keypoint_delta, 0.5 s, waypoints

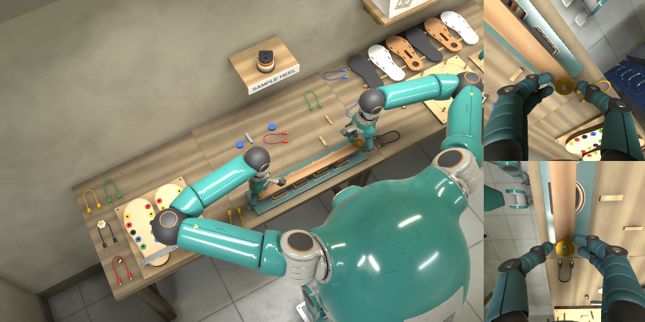R 308 1388 791, -1 100 0, -48 0 88, 34, tips 0 -26 145, 12 20 145, -12 29 147. L -23 1390 615, 0 100 1, -29 1 -96, 38, tips 0 29 145, 12 -27 146, -12 -25 146. Base. Camera 1475, -5 88 47, 100 6 0

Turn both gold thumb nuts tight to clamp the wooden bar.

R501500501507501484491501514t500492500i500514502m500504500 L500500500496501489503500513t500506500i500493500m500491500 B500500500
